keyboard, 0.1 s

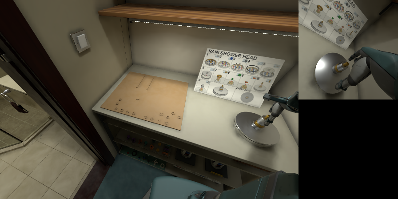R 542 427 312, 3 100 -4, 71 1 70, 58, tips 15 -3 124, 15 96 125, 6 43 74. Base. Camera 581, 0 72 70, 100 0 0

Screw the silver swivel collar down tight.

> d10 w6 k1 q1
